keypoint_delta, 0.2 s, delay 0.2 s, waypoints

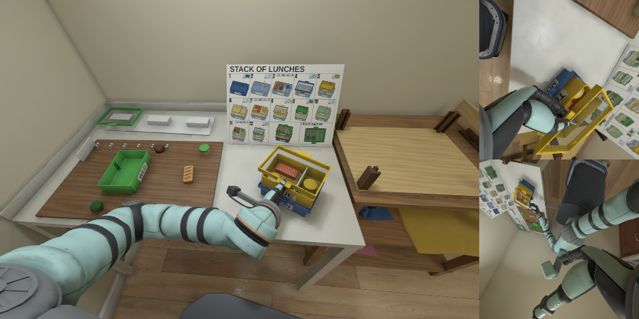R 457 -58 -125, -69 -41 59, -59 80 -12, 81, tips 13 -10 103, 18 89 104, 3 90 105. L 98 437 295, 55 -5 83, -3 -100 -4, 0, tips 13 -32 104, 19 -44 105, 7 -44 104. Base. Head 16 42. Camera 572, -3 75 67, 100 4 0

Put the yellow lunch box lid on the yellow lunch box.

R500500500499500500499500500 L503500498502499500502499500t502477489i499507497m497509496 B500500500
